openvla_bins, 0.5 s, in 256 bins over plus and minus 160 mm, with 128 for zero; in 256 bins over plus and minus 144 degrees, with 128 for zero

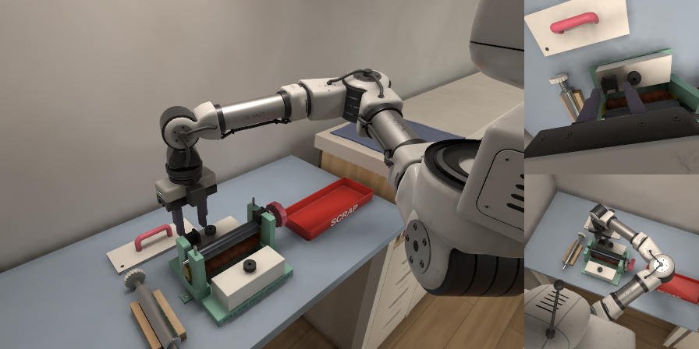R -151 110 694, -1 87 49, 76 -32 57, 42. Base. Camera 555, 0 -87 -50

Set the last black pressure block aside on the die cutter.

195 84 121 128 128 128 97 128 128 128
